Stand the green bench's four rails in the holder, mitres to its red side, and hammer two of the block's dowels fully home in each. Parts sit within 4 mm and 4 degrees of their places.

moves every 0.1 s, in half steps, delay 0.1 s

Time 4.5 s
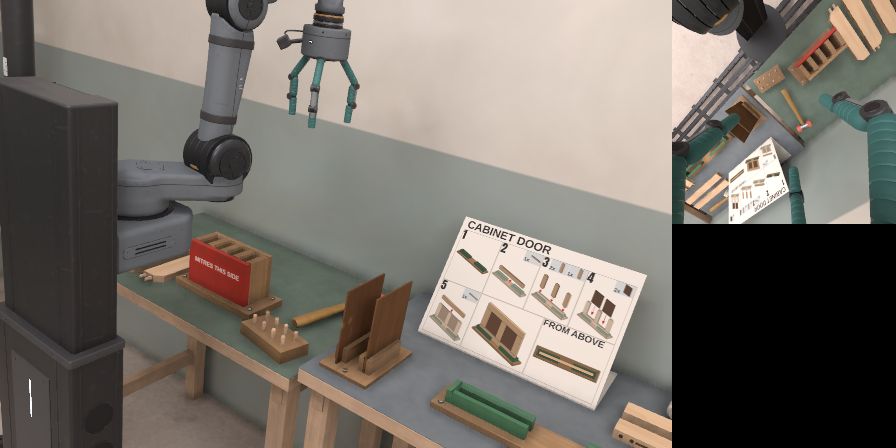C520 R502564597501600500420500560128e460507559

hold
B500505500
B500518500
B499534500
B499545500
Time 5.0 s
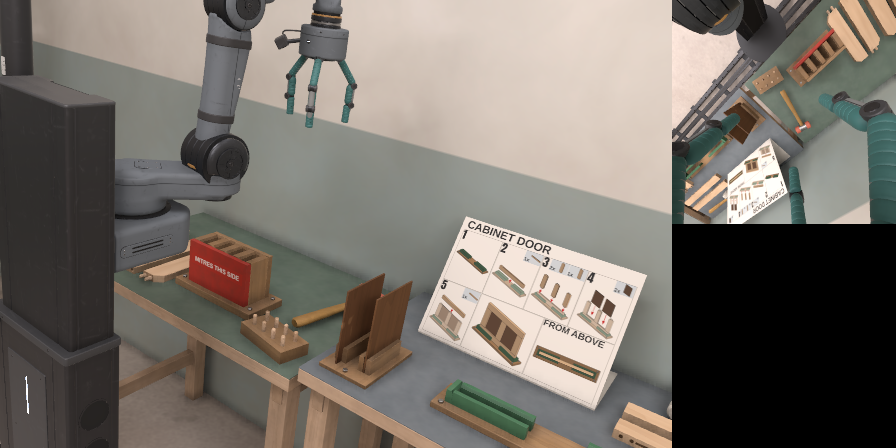C520 R499564599500600501420500560128e458507561

B500547500
B500538500
B499523500
hold
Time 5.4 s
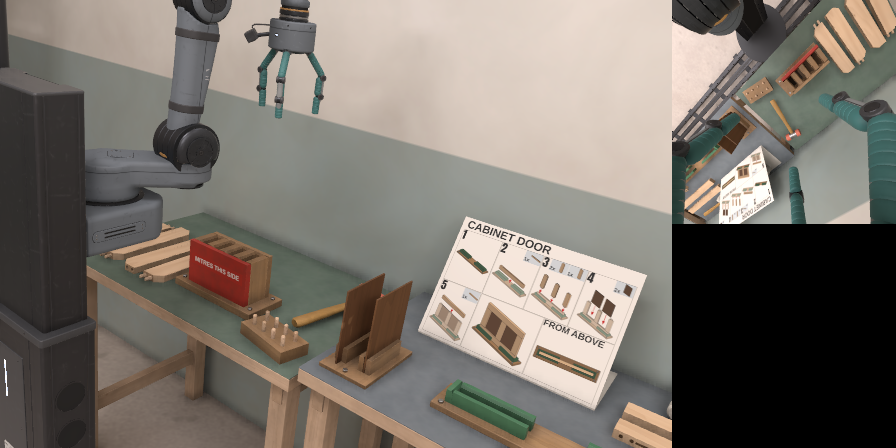C520 R483564612501600500420501560128e443507572

hold
hold
hold
hold
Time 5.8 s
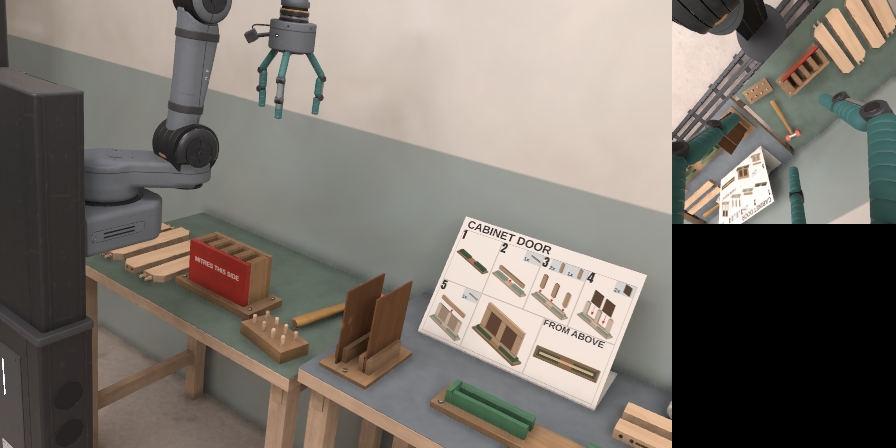C520 R484564611501600500420500560128e441507573

hold
hold
hold
hold
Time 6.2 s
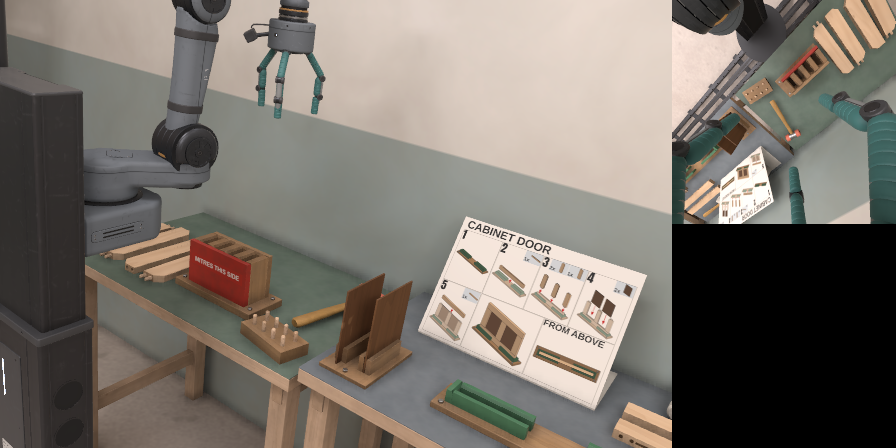C520 R483564611501600500420500560128e441507573

hold
hold
R500504502500502500500
R500508508498504500500
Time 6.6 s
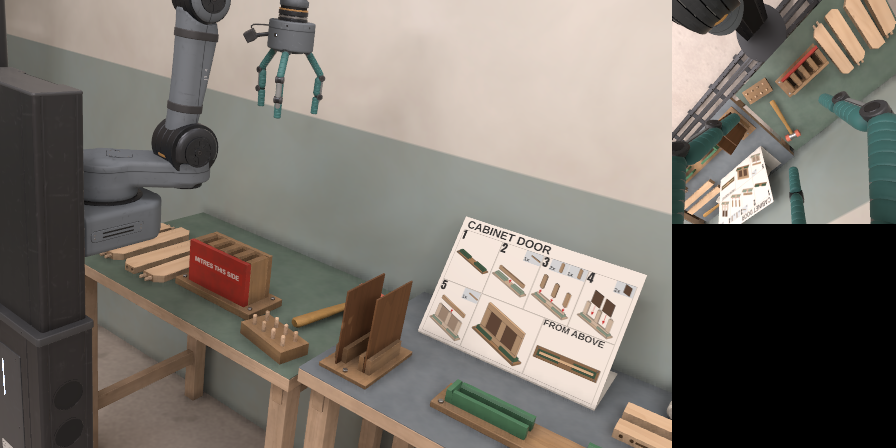C520 R483564611501600500420501561128e441507573

R501514514498506500500
R501520520498508500500e510502508
R501526524496512500500e514502509
R499532528496514500500e513502516
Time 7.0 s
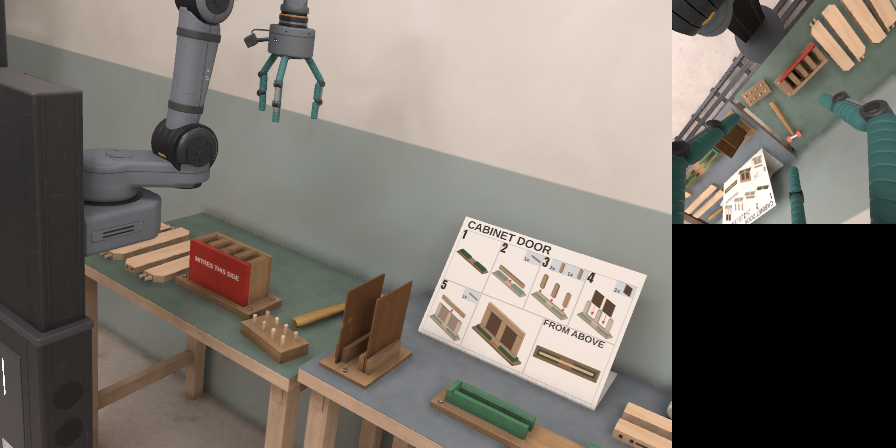C520 R483568615501600498424501565128e442508575

R493540536496516500500e511504520
R490546542496518498500e511504524
R486550547498522498500e511506528
R480556551498524498500e509506530
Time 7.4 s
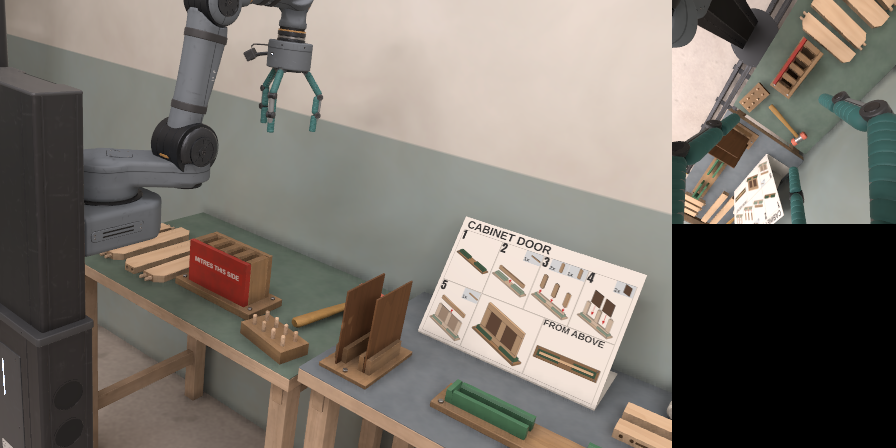C520 R482577623501600495433504574128e445508580

R474562553498526496500e507508534
R466564553498528496500e505510536
R458570554500530496500e502512538
R452572552500530496500e498512540
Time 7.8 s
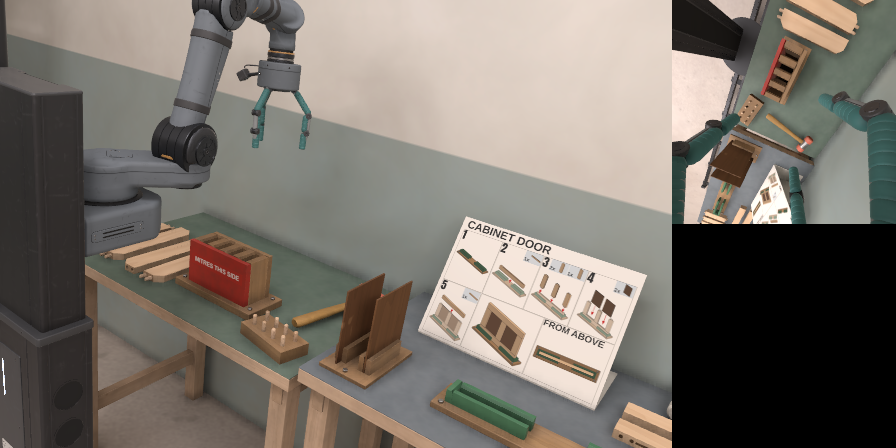C520 R476591635501600491450508586128e448511588

R442578550500532496500e494514542
R434582551502532498500e490516544
R420594551504528498500e484522553
R400614560504518498500e473534571
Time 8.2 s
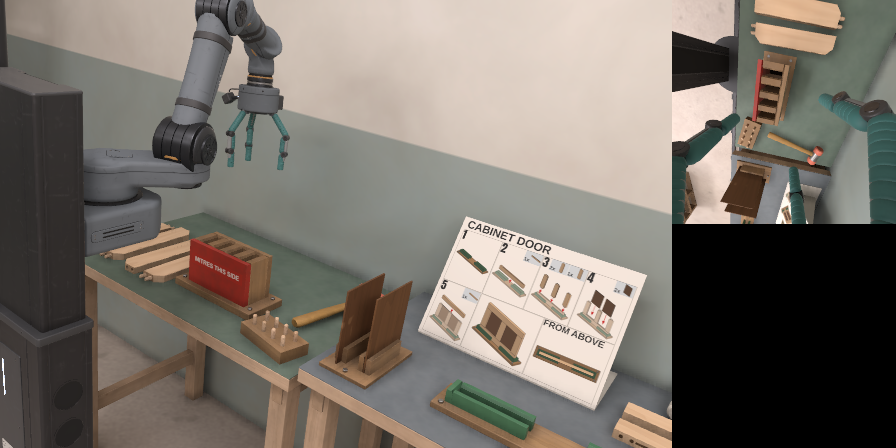C520 R463609646501600490473510596128e446514599

R389628565504498500500e461548586
R384632563506474502500e450556590
R392626552508458504500e445558580
R397618538508452504500e443562564
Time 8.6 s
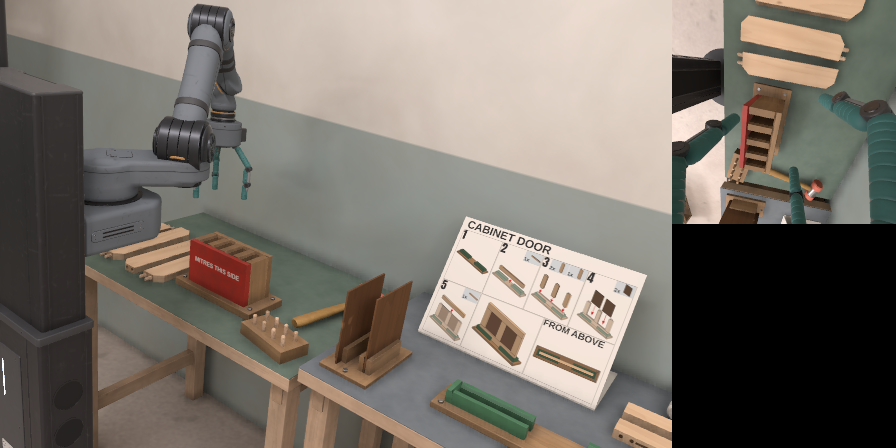C520 R439637660502600492465508593128e438524618

R403608524508456504500
R408602512506460506500
R416596503506462506500
R428586497506466504500
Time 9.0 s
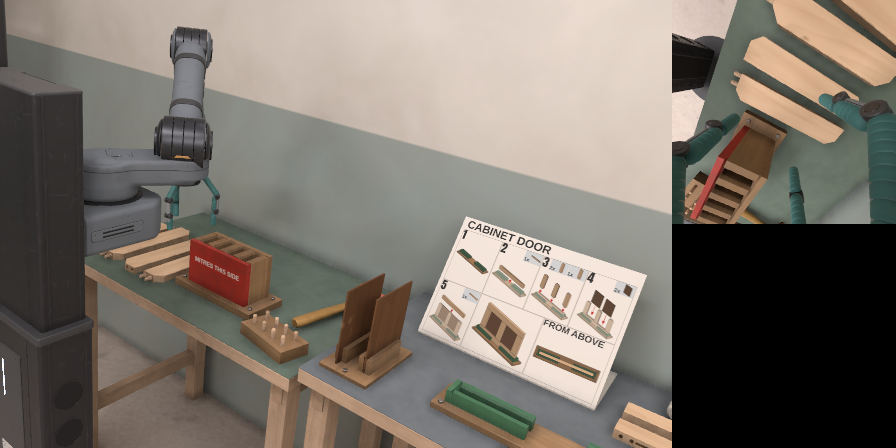C520 R418661664502600496438505578128e425538632

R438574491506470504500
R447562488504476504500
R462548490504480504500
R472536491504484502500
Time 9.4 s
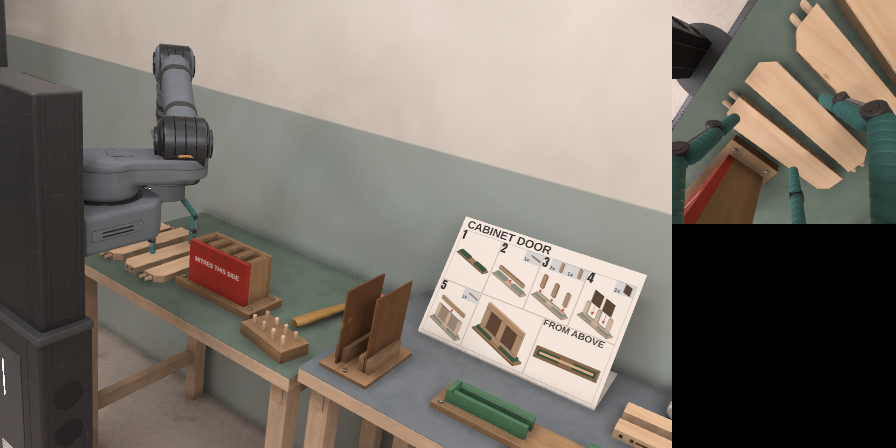C520 R405676662501600499423502564128e414550637

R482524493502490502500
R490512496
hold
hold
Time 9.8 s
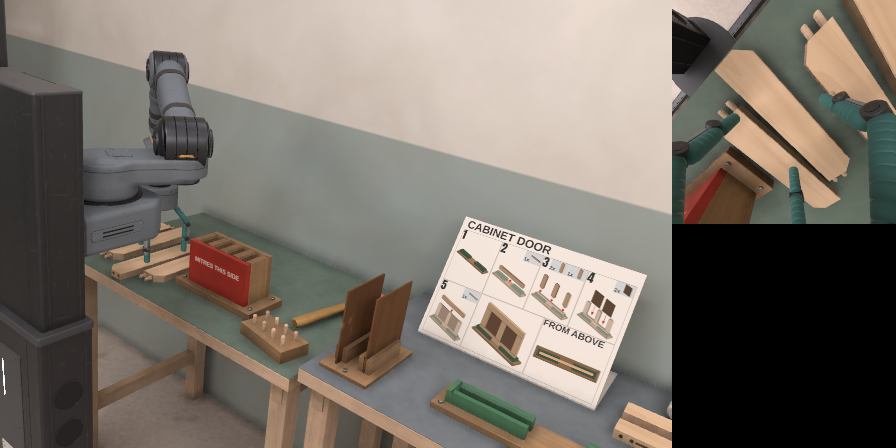C520 R401681661500600500419500559128e410554638

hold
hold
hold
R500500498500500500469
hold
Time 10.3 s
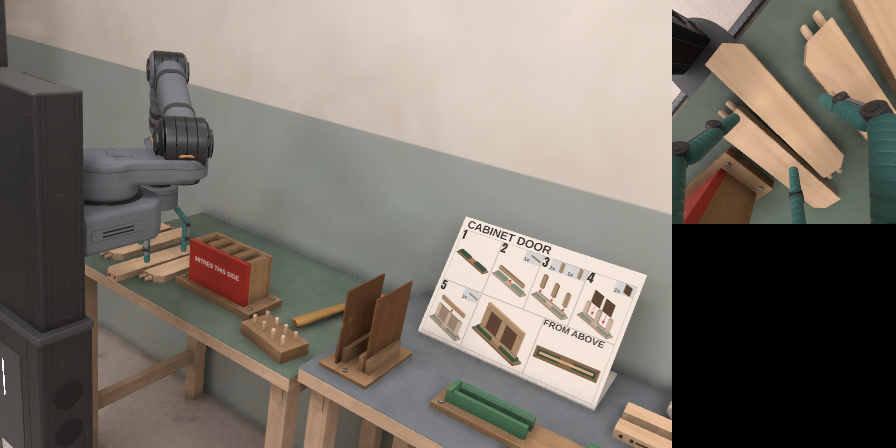C520 R401681661500600500419500559128e410554638

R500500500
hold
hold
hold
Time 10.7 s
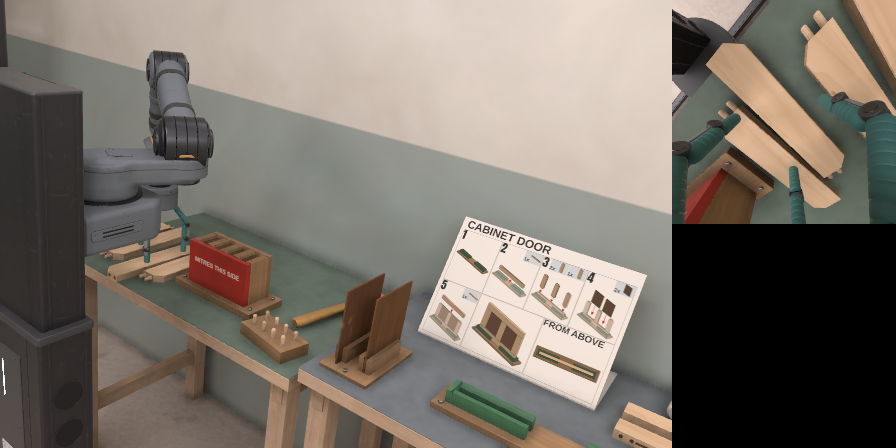C520 R401681661500600500419500559124e410554638

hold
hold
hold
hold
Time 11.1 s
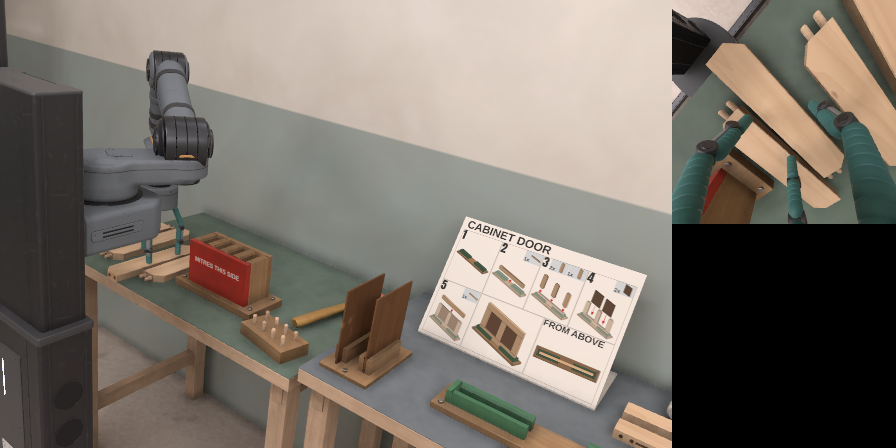C520 R401681661500600500419500559097e410554638

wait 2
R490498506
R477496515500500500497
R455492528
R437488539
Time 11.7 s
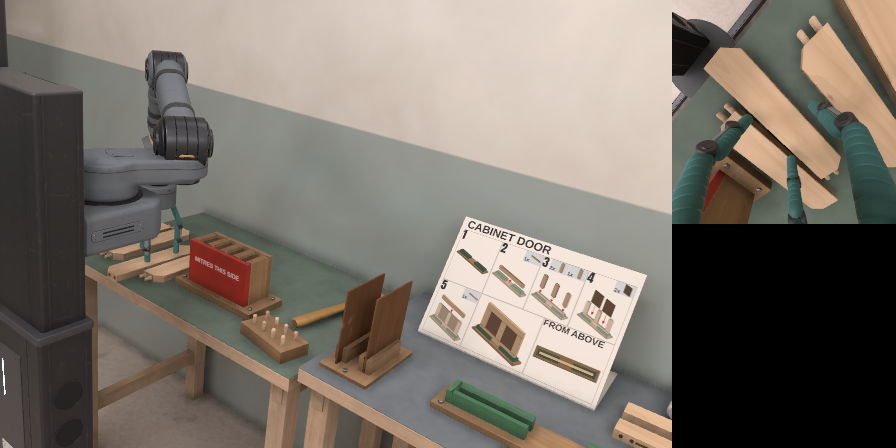C520 R399680663500600500419500559097e409554638

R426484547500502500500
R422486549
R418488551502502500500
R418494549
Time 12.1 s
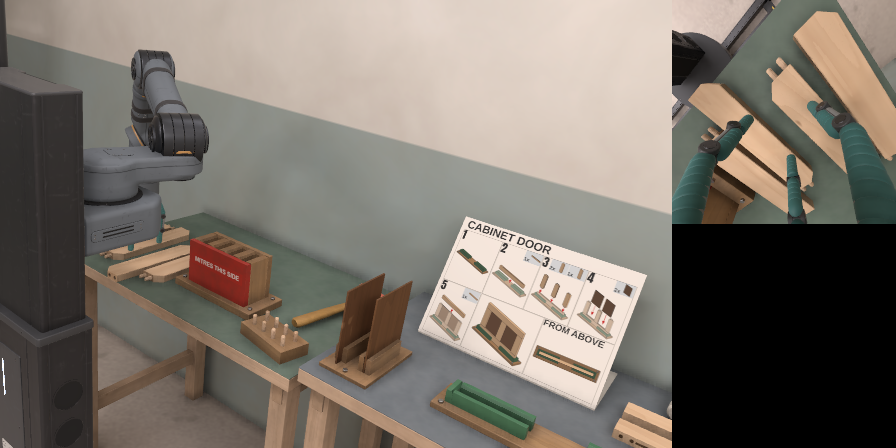C520 R384677672500600500420500560094e399555643

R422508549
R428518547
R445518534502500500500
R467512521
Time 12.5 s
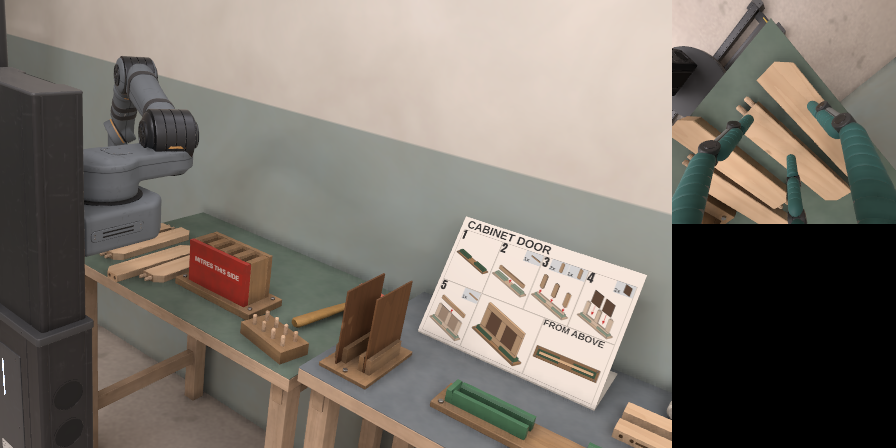C520 R366678683500600500420500560094e387562649

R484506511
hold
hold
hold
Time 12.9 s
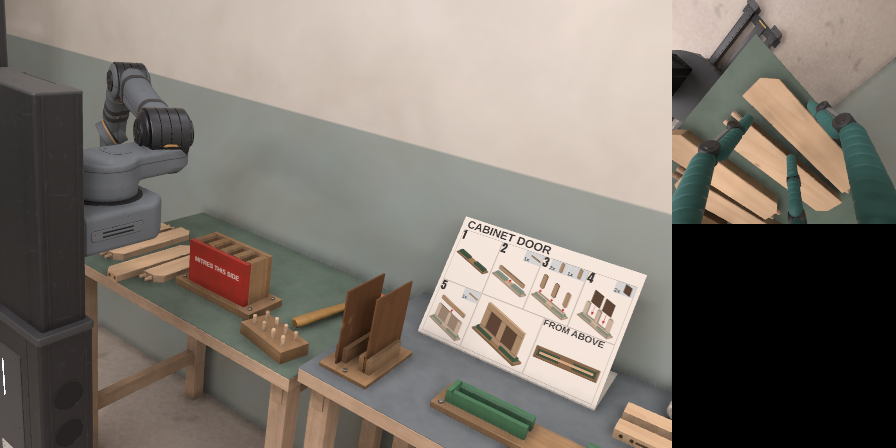C520 R362680686500600500420500560094e383565650

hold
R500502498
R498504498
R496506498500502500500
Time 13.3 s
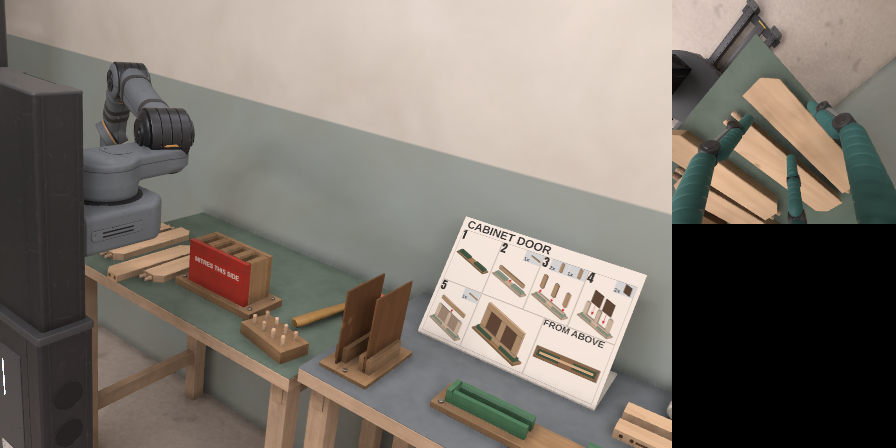C520 R362680686500600501420500560094e384565650

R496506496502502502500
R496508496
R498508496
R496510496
